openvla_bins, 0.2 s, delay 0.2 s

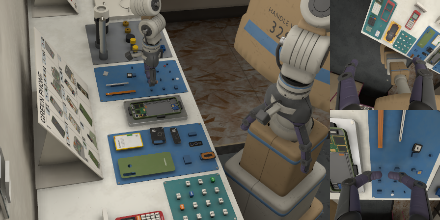R -55 -102 1633, -6 70 71, -24 -70 67, 11, tips 0 -14 130, 0 14 131. L 218 70 927, -6 72 69, -69 -53 49, 126, tips 0 75 146, 0 -74 147. Base. Camera 1096, 6 -72 -69

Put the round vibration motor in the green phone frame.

141 109 153 126 129 127 23 128 128 128 128 128 128 128 128 128 128 128 128 255 128 128 128 128 128 128 128 128 128
